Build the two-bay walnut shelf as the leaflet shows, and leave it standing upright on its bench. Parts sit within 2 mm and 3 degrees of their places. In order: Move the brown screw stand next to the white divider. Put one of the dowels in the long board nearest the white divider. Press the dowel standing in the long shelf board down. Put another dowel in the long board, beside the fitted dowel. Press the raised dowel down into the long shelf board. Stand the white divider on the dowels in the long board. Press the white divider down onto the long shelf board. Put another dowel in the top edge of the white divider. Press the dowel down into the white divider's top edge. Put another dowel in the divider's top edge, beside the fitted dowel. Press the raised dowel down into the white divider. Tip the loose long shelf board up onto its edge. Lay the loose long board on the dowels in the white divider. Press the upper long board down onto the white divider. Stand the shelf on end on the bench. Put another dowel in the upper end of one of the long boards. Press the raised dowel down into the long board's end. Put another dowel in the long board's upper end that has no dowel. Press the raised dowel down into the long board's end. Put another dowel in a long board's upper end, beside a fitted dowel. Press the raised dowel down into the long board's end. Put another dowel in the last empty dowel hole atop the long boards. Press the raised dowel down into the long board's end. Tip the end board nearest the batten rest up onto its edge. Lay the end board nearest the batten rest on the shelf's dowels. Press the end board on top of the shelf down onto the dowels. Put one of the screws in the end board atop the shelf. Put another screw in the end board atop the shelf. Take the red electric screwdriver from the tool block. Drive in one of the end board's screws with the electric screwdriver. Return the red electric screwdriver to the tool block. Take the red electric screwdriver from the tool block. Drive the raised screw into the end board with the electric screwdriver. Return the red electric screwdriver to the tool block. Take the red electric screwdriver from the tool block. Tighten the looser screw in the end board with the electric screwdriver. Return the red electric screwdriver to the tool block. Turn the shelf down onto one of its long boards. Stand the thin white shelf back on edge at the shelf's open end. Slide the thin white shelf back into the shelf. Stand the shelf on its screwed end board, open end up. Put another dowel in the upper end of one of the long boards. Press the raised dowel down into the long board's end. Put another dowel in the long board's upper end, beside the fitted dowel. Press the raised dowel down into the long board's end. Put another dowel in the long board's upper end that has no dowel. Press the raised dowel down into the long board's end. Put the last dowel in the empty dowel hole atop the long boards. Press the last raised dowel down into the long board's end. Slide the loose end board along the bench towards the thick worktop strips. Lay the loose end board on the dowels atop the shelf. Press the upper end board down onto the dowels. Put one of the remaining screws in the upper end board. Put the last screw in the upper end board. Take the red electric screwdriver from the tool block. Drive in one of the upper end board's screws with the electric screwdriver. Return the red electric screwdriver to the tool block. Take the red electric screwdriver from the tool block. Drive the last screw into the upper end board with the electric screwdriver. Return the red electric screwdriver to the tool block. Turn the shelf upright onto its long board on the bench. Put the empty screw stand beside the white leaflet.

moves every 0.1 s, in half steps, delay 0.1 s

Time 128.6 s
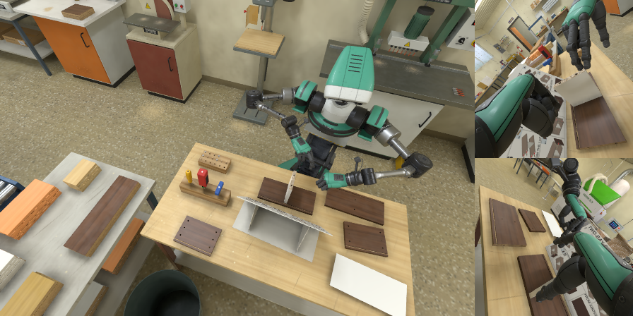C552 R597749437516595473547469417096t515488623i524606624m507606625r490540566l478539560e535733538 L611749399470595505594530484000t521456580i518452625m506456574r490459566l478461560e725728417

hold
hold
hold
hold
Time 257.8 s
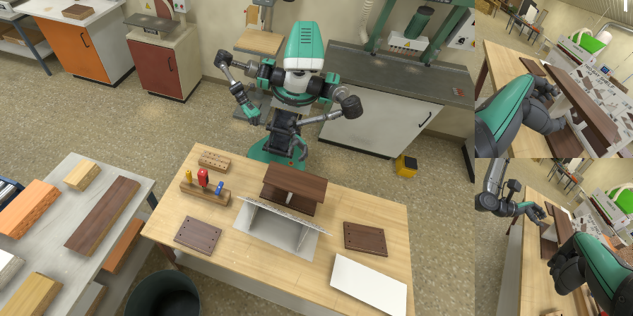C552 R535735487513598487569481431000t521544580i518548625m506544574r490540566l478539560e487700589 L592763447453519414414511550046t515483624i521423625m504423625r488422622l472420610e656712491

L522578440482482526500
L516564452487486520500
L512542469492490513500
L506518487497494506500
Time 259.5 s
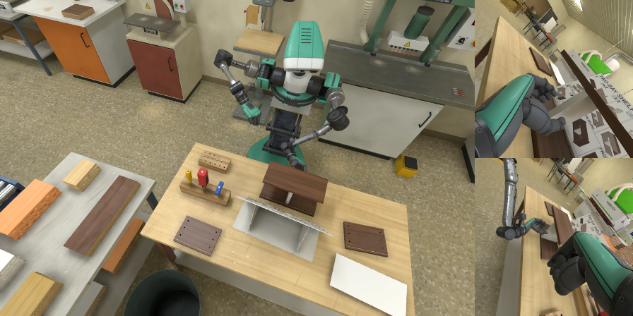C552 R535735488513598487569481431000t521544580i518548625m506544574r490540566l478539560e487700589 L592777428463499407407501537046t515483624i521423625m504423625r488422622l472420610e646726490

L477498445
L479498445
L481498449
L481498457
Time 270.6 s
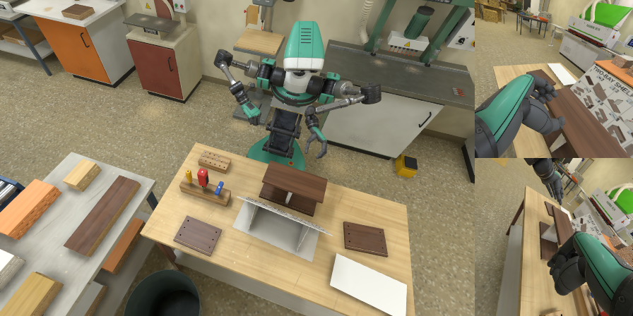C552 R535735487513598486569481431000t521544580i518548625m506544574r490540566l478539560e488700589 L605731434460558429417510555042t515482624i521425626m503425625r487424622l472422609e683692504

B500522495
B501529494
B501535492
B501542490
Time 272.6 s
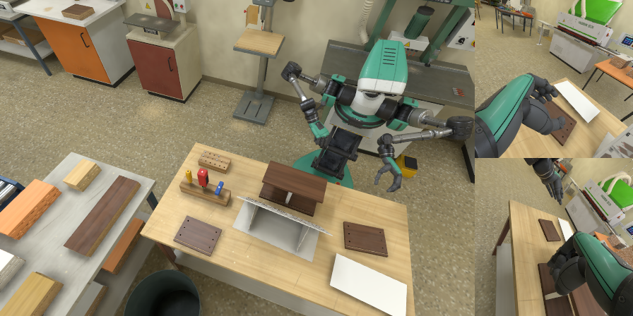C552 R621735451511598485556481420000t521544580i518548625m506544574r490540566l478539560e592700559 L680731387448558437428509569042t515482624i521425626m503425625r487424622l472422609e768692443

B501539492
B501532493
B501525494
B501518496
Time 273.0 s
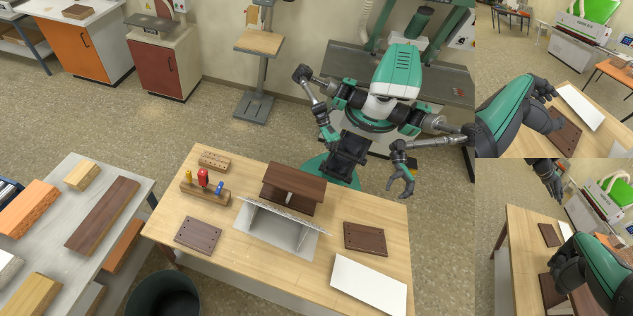C552 R631734446510598484555481418000t521544580i518548625m506544574r490540566l478539560e604700555 L689731380446558438429509570042t515482624i521425626m503425625r487424622l472422609e778692434

B500511498
hold
hold
hold
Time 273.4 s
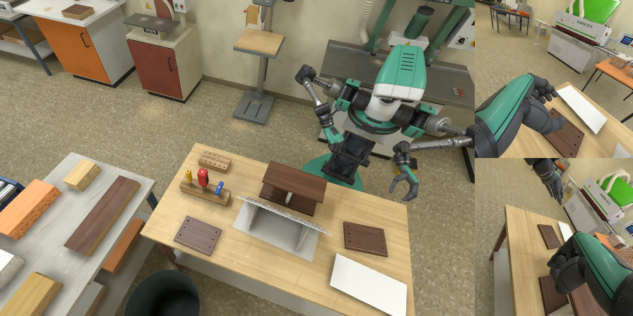C552 R633734445510598484554481418000t521544580i518548625m506544574r490540566l478539560e607700554 L690731379446558439430509570042t515482624i521425626m503425625r487424622l472422609e780692432

hold
hold
hold
hold
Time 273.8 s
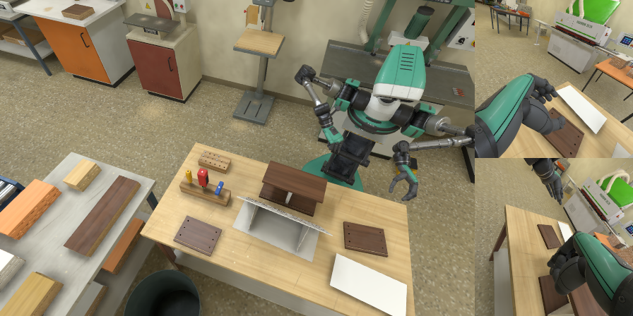C552 R633735445510598484554481418000t521544580i518548625m506544574r490540566l478539560e607700554 L690731379446558439430509570042t515482624i521425626m503425625r487424622l472422609e780692432

hold
Rt500500501i499502501
Rt500500513i499514503m500500508r500499503
Rt497486535i499531505m499506527r500498519l501498510
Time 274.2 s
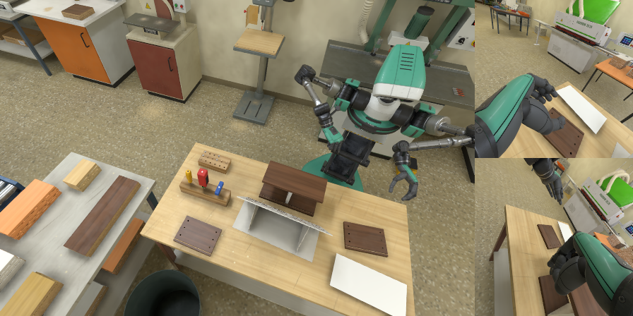C552 R633735445510598484554481418000t521544583i517550625m506544576r490540566l478539560e607700554 L690731379446558439430509570042t515482624i521425626m503425625r487424622l472422609e780692432

Rt495459542i500545502m498532545r498520547l500506534
Rt495447528i503542498m498557540r498555551l496535547
Rt497458509i502525497m499555522r498567533l492564531
Rt499481499i502510498r500541510l496555509
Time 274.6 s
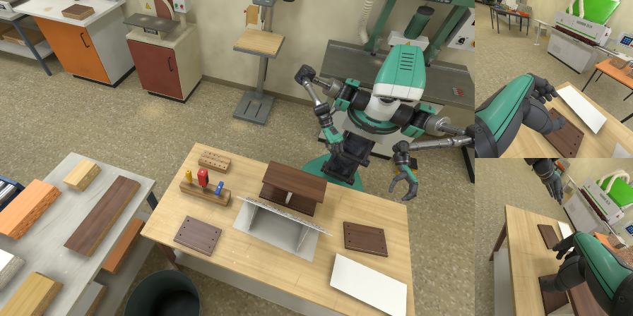C552 R633735445510598484554481418085t515495625i519596627m504594626r488586623l475571609e607700554 L690731379446558439430509570042t515482624i521425626m503425625r487424622l472422609e780692432

Rt500493498i502510497r500515499
Rm500503499r500507498l501509496
R498500502498502498500t500505501i502500500m500496500r500501498l500484504
R492502501493506489500t500511501i501493500m500490500r500493499l499496502
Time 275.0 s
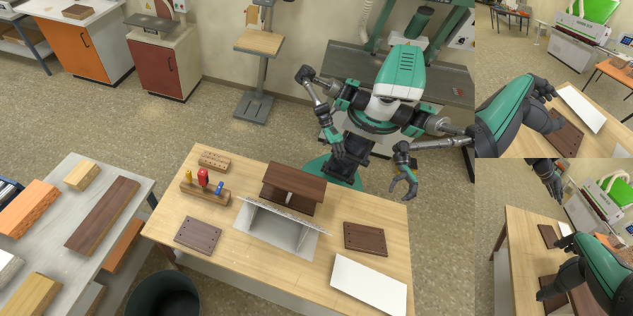C552 R632735445511598484554480418096t515490623i521601626m504605625r488604622l473597606e606700554 L690731379446558439430509570042t515482624i521425626m503425625r487424622l472422609e780692432

R486504502490510481500t500516501i500491500m500488500r500488500l500497502
R481506506485514474500t500512500i500493499m500488500r500488500l500498501
R479506505484516472500t499511500i500492499m500488500r500488500l501489502
R477506505482516469500t499512500i500490500m500488500r500488500l500491501
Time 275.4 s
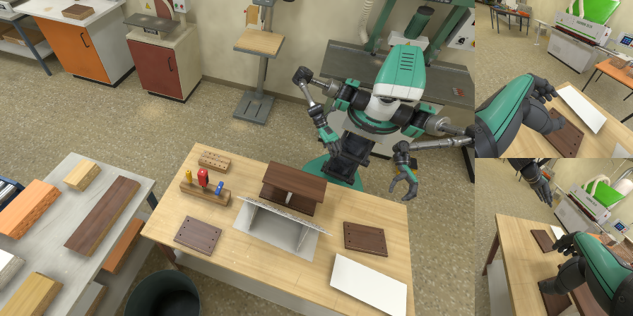C552 R629736445525593473541464416068t515506624i521590626m504589625r488588621l472588609e604708560 L690731379446558439430509570042t515482624i521425626m503425625r487424622l472422609e780692432

R479508505484516470500t500505500i500489500m500488500r500489500l500494500
R479510505484516470500t500503500i500495500m500495500r500495500l500496500
R479508503484518468500t500502500i500496500m500496500r500497500
R477508503484518468500t500503500i500497500
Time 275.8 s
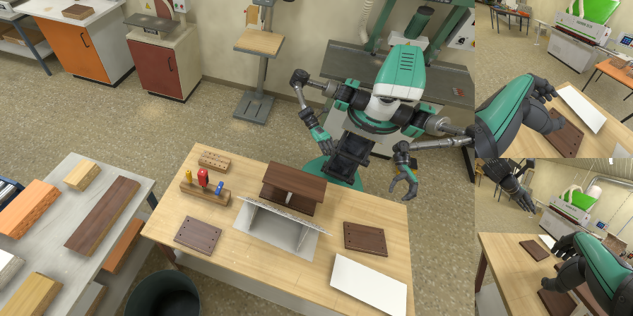C552 R625737445541581458521447418052t515513625i521581626m504579625r488579622l473581609e603717568 L690731379446558439430509570042t515482624i521425626m503425625r487424622l472422609e780692432

R477510505486516468500t500501500i500499500m500499500l500499500
R479510505486516468500t501515498i500491499m500495499
R479510503486516468500t500502500i500498500m500499500
R479510503486518468500t500499500
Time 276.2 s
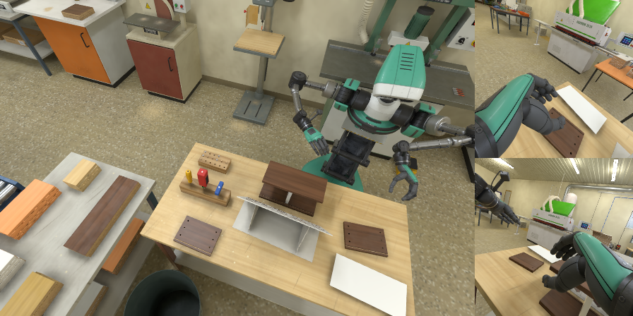C552 R621738446552565444497436423037t515522624i521574625m504575625r488578622l472580609e604725573 L690731379446558439430509570042t515482624i521425626m503425625r487424622l472422609e780692432

R479510503486518468500i500503500
R479510505486518468500m500501500
R479512505488518468500
R477512503490518466500
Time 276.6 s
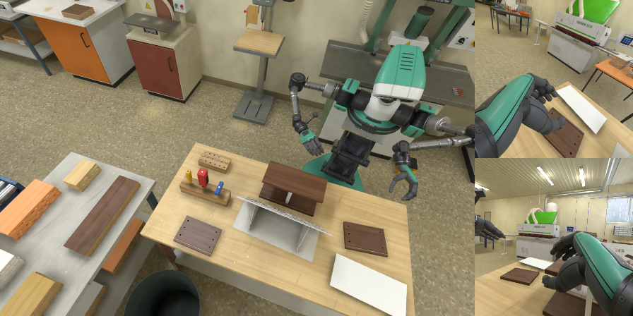C552 R617740446557546432472433432046t515517624i521577625m504577625r488578622l472580609e605729578 L690731379446558439430509570042t515482624i521425626m503425625r487424622l472422609e780692432

R479512503490516466500
R479512503490518466500
R481514506490520466500
R483518506490520466500
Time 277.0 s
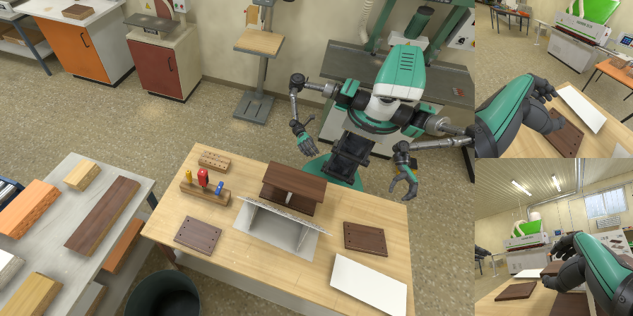C552 R612742446556527422447438441046t515516624i521577625m504577625r488578622l472580609e606732579 L690731379446558439430509570042t515482624i521425626m503425625r487424622l472422609e780692432

R487520506492520467500
R489522507492520467500
R493524507494520467500
R501528504496522467500
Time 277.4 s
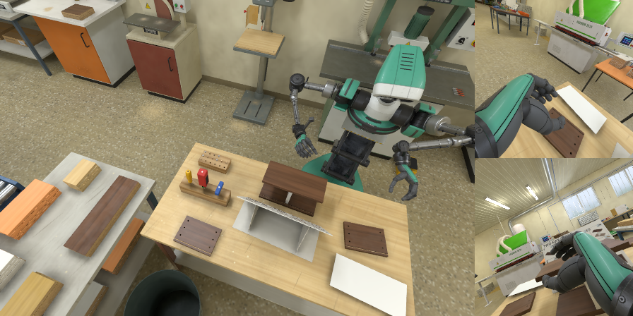C552 R610746448548509413426451454046t515516624i521577625m504577625r488578622l472580609e606733580 L690731379446558439430509570042t515482624i521425626m503425625r487424622l472422609e780692432

R510530501496522469500
R514534498496524469500
R511536495498524469500
R501540490500526470500e487508460
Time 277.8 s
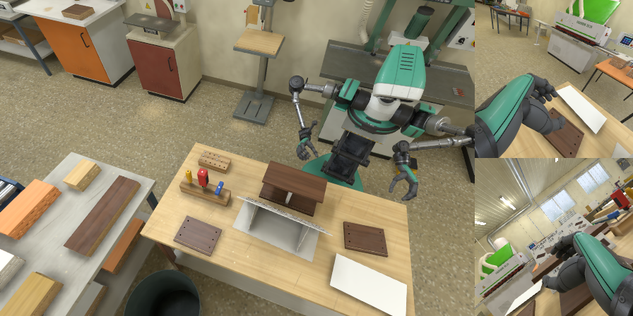C552 R611753447533497406410469469046t515516624i521577625m504577625r488578622l472580609e605735576 L690731379446558439430509570042t515482624i521425626m503425625r487424622l472422609e780692432

R492542487502528472500e486508452
R482540483503530476500
R478540481505530478500
R474538480505532480500
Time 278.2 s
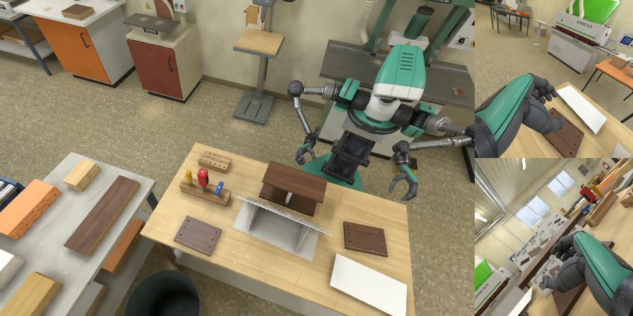C552 R607762444512495401401487489046t515516624i521577625m504577625r488578622l472580609e602738566 L690731379446558439430509570042t515482624i521425626m503425625r487424622l472422609e780692432

R472536480504534482500
R472536480504536486500
R470536480504538488500
R471538478503538492500e504522424
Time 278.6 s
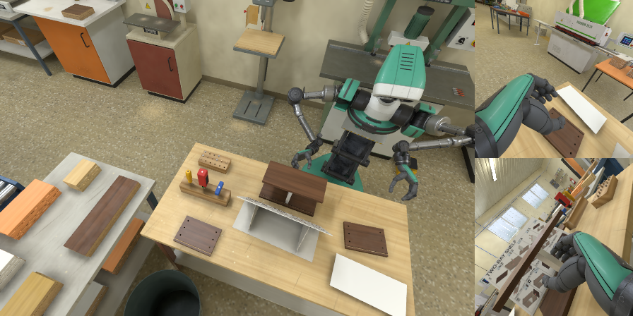C552 R600770440485498401401498515046t515516624i521577625m504577625r488578622l472580609e601742553 L690731379446558438430509570042t515482624i521425626m503425625r487424622l472422609e780692432

R473534478503536494500
R478526483503530496500
R485518488502522498500
R493508495
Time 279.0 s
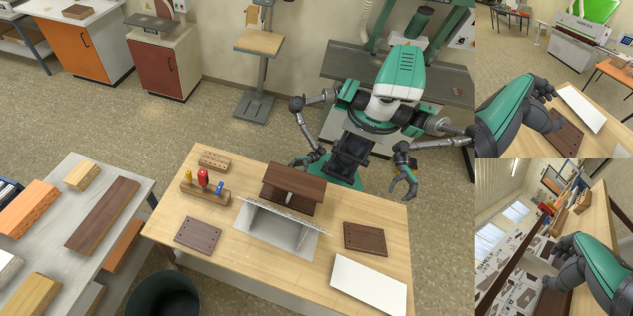C552 R594776436464500407407500536046t515516624i521577625m504577625r488578622l472580609e603746540 L690731379446558439430509570042t515482624i521425626m503425625r487424622l472422609e780692432

hold
hold
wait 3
R500498498
hold
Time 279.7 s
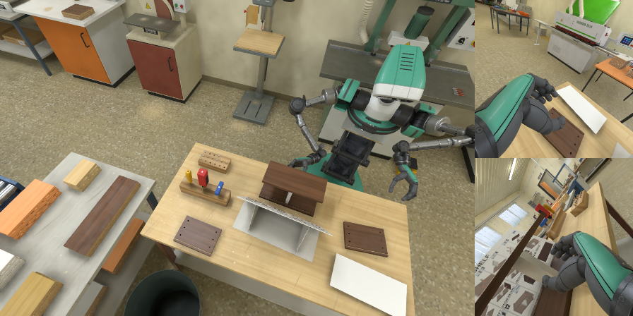C552 R594777436463500407407500537046t515516624i521577625m504577625r488578622l472580609e603747540 L690731379446558439430509570042t515482624i521425626m503425625r487424622l472422609e780692432

hold
hold
R494504481498502500500e508520489
R487508460498504500500e515534476
R481506447e518538470
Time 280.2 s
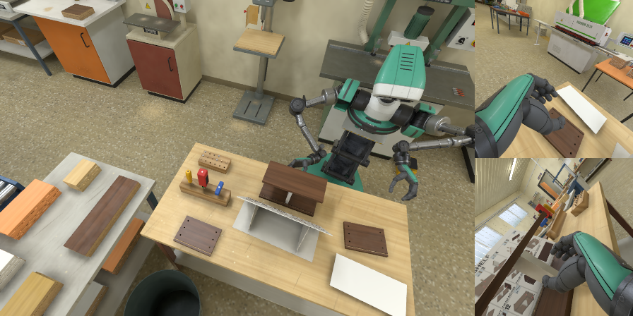C552 R593777433463499407407500537046t515516624i521577625m504577625r488578622l472580609e605750537 L690731379446558438430509570042t515482624i521425626m503425625r487424622l472422609e780692432

R477500445e518536472
R477500445e520536472
R479498447e524534473
R480498451e524530473
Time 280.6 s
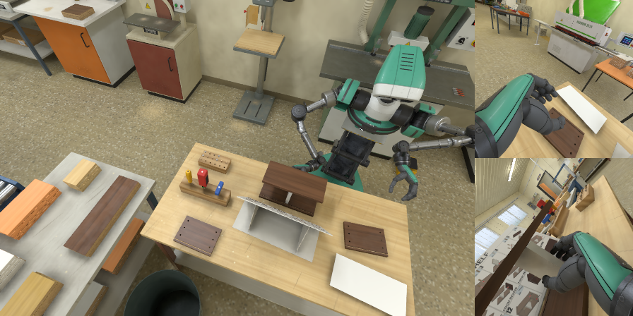C552 R588778421462499408408500538046t515516624i521577625m504577625r488578622l472580609e609758531 L690731379446558439430509570042t515482624i521425626m503425625r487424622l472422609e780692432

R483498459e520524474
R489500476e512516483
R495498491
hold
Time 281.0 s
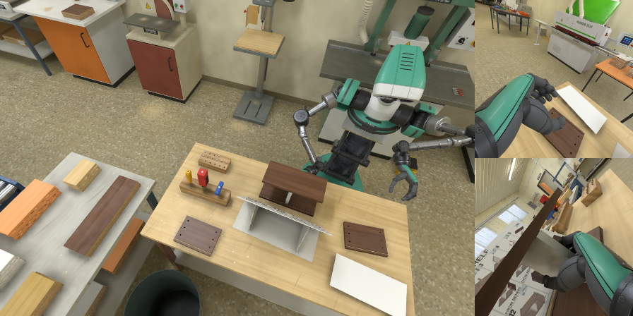C552 R585778414462500408408500538046t515516624i521577625m504577625r488578622l472580609e612761528 L690731379446558439430509570042t515482624i521425626m503425625r487424622l472422609e780692432

hold
Rt500503500i500498500m500497500r500497500l500497500
Rt500505500i500495500m500495500r500495500l500494500
Rt500505500m500495500r500495500
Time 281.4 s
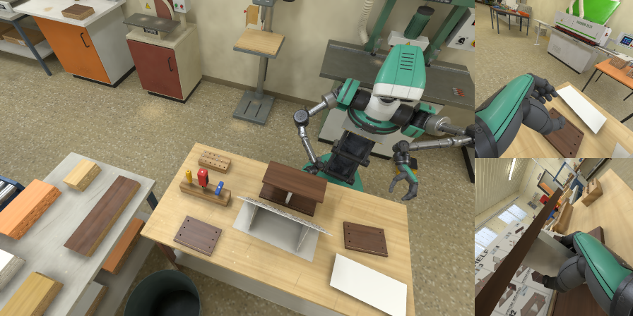C552 R585778414462500408408500538043t515518624i521576625m504576625r488577622l472578609e612761528 L690731379446558439430509570042t515482624i521425626m503425625r487424622l472422609e780692432

Rt500505500i500496500m500495500r500495500l500495500
Rt500504500i500496500m500495500r500495500l500495500
Rt500504500i500496500m500495500r500495500l500495500
Rt500504500i500496500m500495500r500495500l500495500
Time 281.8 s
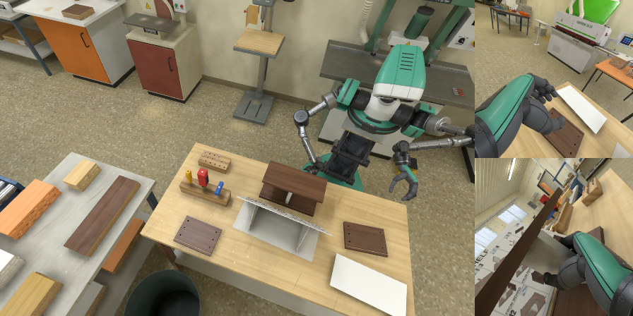C552 R585778414462500408408500538031t515523624i521570625m504569625r488570622l472571609e612761528 L690731379446558439430509570042t515482624i521425626m503425625r487424622l472422609e780692432

Rt500504500i500496500m500495500r500495500l500495500
Rt500505500i500496500m500495500r500495500l500495500
Rt500505500i500496500m500495500r500495500l500495500
Rt500505500i500496500m500495500r500495500l500495500
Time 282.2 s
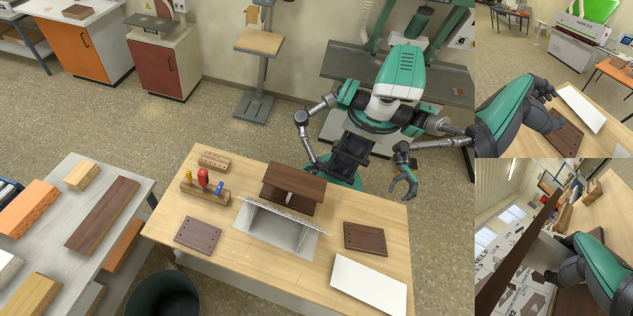C552 R585778414462500408408500538021t515528625i521565625m504563625r488564622l472565609e612761528 L690731379446558439430509570042t515482624i521425626m503425625r487424622l472422609e780692432

Rt500505500i500496500m500495500r500495500l500495500
Rt500505500i500495500m500500499r500495500l500495500
Rt499500500i500495500m500501499r500500499l500495500
R502500498498500500500t500500499i500495500r500501499l501500500
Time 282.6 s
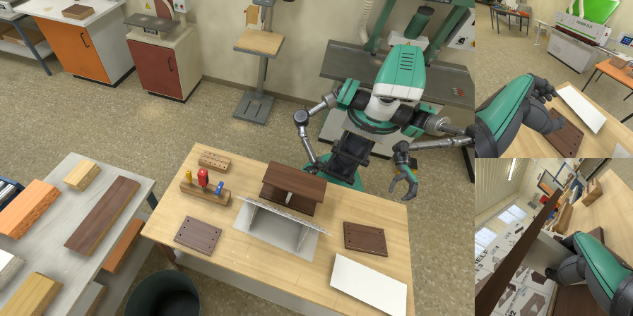C552 R585778415462500408408500538014t515532625i521560626m504561625r488560622l472559609e612761528 L690731379446558439430509570042t515482624i521425626m503425625r487424622l472422609e780692432

Rt502522492i500491496m500493498r500496499l501498500
Rt505541479i499481491m501487495r500496499l501497499
Rt508552466i499473485m501484493r501493497
Rt508550467r501492497l501495499
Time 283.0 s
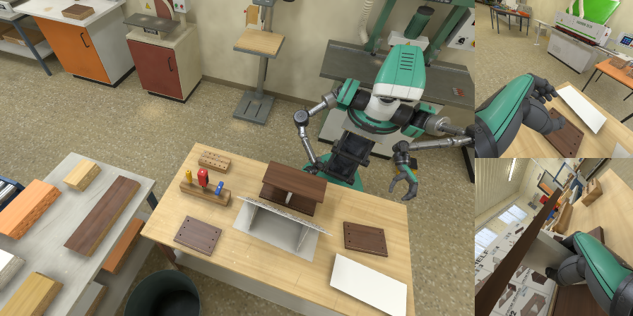C552 R585778414462499408408500538009t515535624i520559625m504559625r488560621l472559610e612761528 L690731379446558439430509570042t515482624i521425626m503425625r487424622l472422609e780692432

hold
Rr501493497
Rr501492497l501494498
hold
R502496500
R502482500
R502466498e499506508
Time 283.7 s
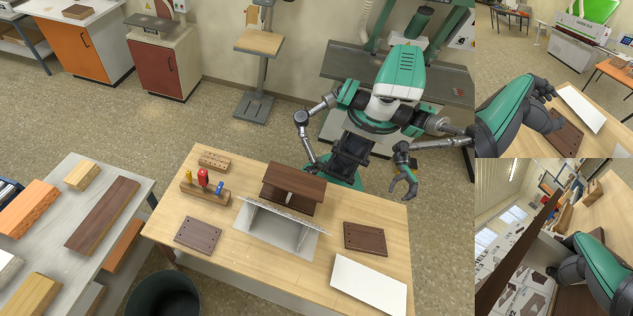C552 R585778414462500408408499538009t515535624i520559625m504559625r488559621l471559609e612761528 L690731379446558439430509570042t515482624i521425626m503425625r487424622l472422609e780692432

R502450500e503512510
R500450502e503510508
R501460504e501502504
R502478502t506548468i500470485m501485493l501500500
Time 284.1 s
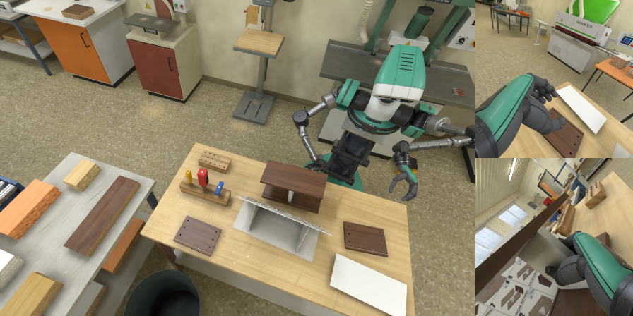C552 R585770414462500408408501538009t518536623i519561625m504559625r488556620l472554608e612763529 L690731379446558439430509570042t515482624i521425626m503425625r487424622l472422609e780692432

hold
hold
hold
Rt504547469i499469484m500484492l500499500
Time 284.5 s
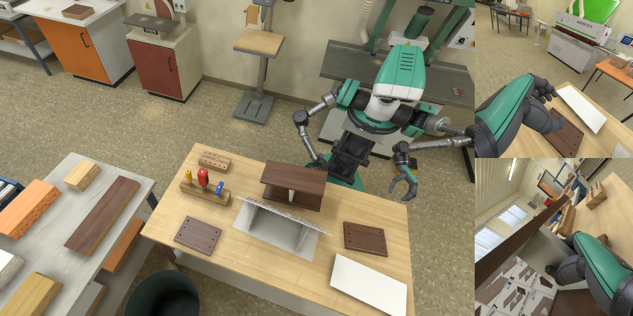C552 R585770414462499408408501538009t518536623i520561626m505559625r488557621l473555608e612763529 L690731379446558439430509570042t515482624i521425626m503425625r487424622l472422609e780692432

hold
R503490504
hold
hold
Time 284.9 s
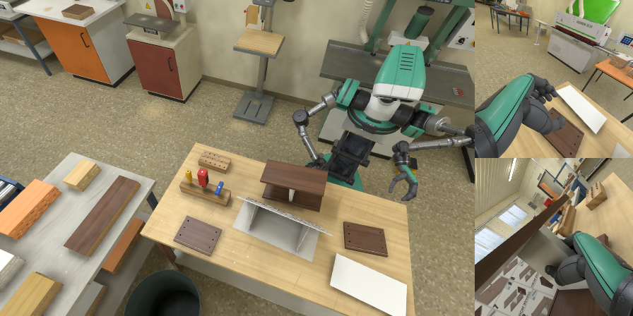C552 R585769414462499408408501538009t518536624i521561625m506559625r488557621l472555609e612763530 L690731379446558439430509570042t515482624i521425626m503425625r487424622l472422609e780692432

Rr500496499l502499500
hold
Rt503546470
Rr501494498
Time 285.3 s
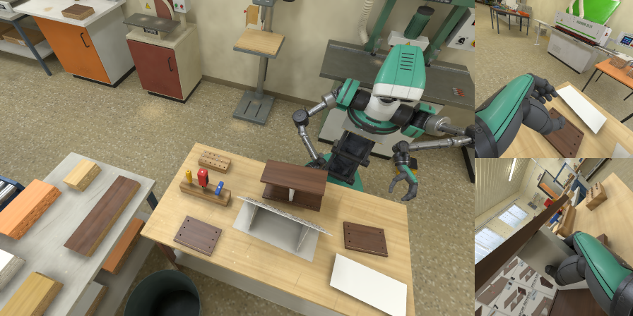C552 R585769414462499408408501538009t518536624i521561625m506559625r488557621l474555609e612763530 L690731379446558439430509570042t515482624i521425626m503425625r487424622l472422609e780692432

hold
R491482507496500497500
R474464515495502493500e494502517
R457448522492504487500e493502525
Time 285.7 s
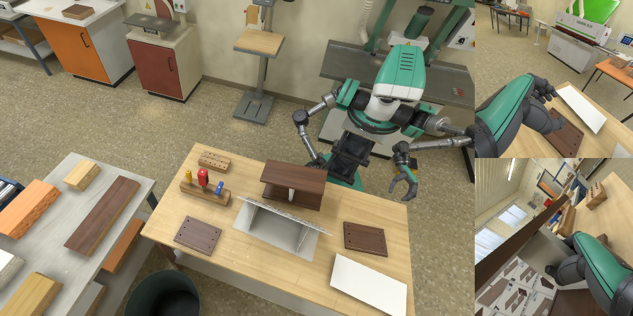C552 R582766415461499408408504539009t518536624i521561625m506559625r488556621l474555609e611763531 L690731379446558439430509570042t515482624i521425626m503425625r487424622l472422609e780692432

R452446528488502480500e492504527
R456446526487500476500e497504526
R465456522487500474500e501512520
R472458516488498472500e524540505
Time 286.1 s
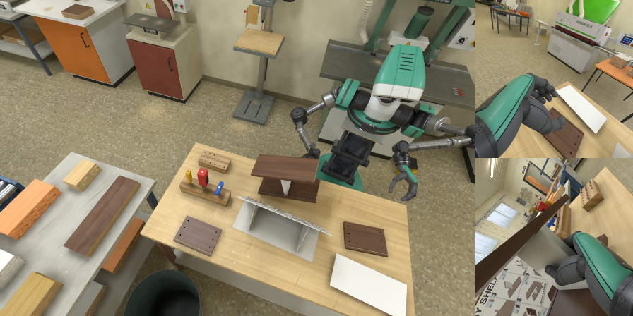C552 R573757421460498408411522539009t518536624i521561625m506559625r488557621l474555609e611764536 L690731379446558439430509570042t515482624i521425626m503425625r487424622l472422609e780692432

R472462514488498472500e554580487
R467464518486500472500t502546471m498483491l502498499e583594465
R463468523486502472500e603586439
R460470525486502472500e614562418
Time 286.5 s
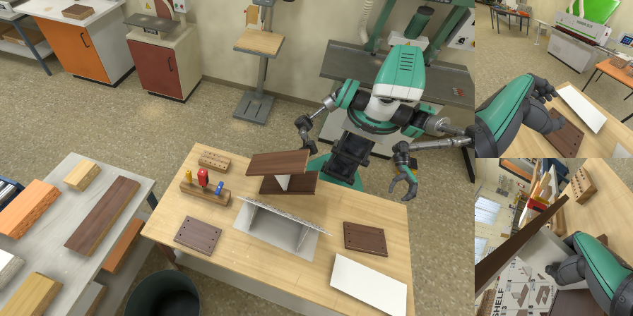C552 R566751423461499408417544534009t516536623i520561625m501558625r488556621l474554609e626781530 L690731379446558439430509570042t515482624i521425626m503425625r487424622l472422609e780692432

R462474525488502472500m504486493l501499499e612532404
R465476524486502472500e598502400
R467480520486502472500e579478404
R469484518488500472500t502545471m502485492l499499500e560460413
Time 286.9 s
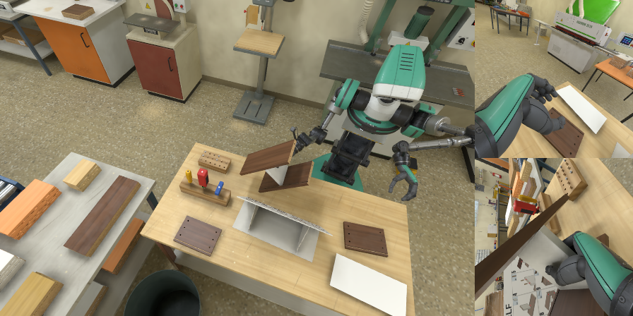C552 R558749428460500408429564530009t517536623i520561626m503559625r488557621l474555608e646784510 L690731379446558439430509570042t515482624i521425626m503425625r487424622l472422609e780692432

R469482518488500470500e538448424
R469484518488500470500e521444436
R469488518488500472500e507444448
R470494516488500470500t502545472m503484492r500493497l500497499e497446459
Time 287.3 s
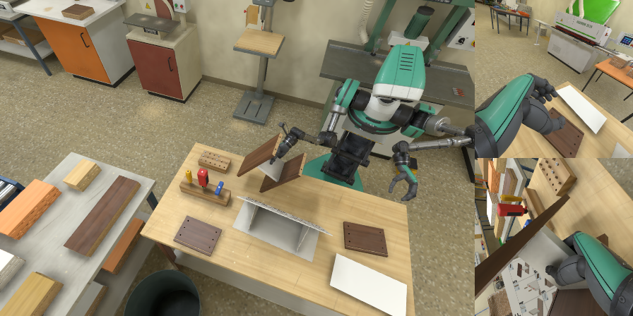C552 R551749432462501408445580524009t516536623i520561626m502559625r488557621l473555609e652773497 L690731379446558439430509570042t515482624i521425626m503425625r487424622l472422609e780692432

R469496518488500470500e488446468
R469500518488500470500e481448475
R469502518488500470500e476452483
R469508518488500470500e471454490
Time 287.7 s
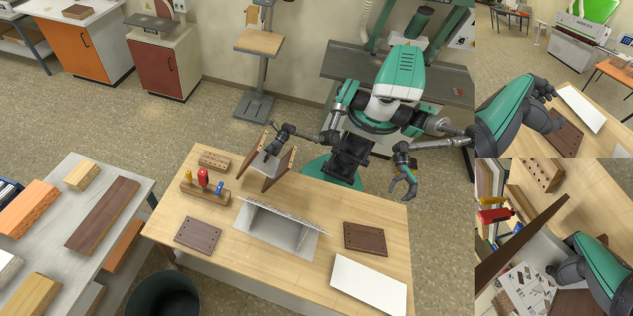C552 R544751435462501407464592516009t517536623i520561626m504559625r487557621l473555609e648762491 L690731379446558439430509570042t515482624i521425626m503425625r487424622l472422609e780692432

R469512520490500470500t501545472l500499500e468458496
R473510519491500475500e468464500
R480510515493500479500e473474503
R489504509494500487500e484482502
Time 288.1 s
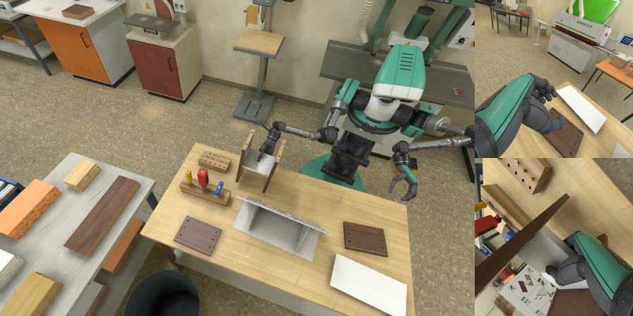C552 R537755438463502407482598510009t517536623i520561626m505559625r487557621l473555609e641755491 L690731379446558439430509570042t515482624i521425626m503425625r487424622l472422609e780692432

hold
hold
hold
R502504502500498500500
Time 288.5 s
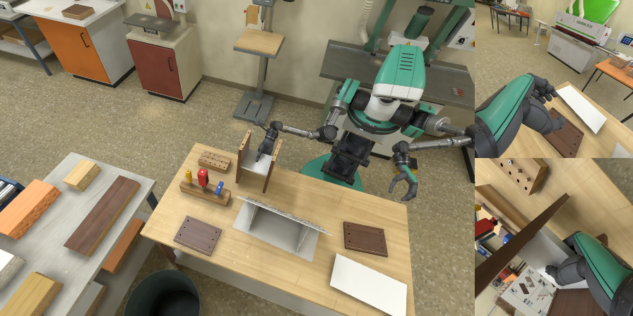C552 R537755439463502407484598508009t517536623i520561626m505559625r487557621l473555609e640754491 L690731379446558439430509570042t515482624i521425626m503425625r487424622l472422609e780692432

R501518504498496498500t500544473m500483491e498500500
R501524504e500498498
R502518500498498498500e500498498
R502510500e500498500
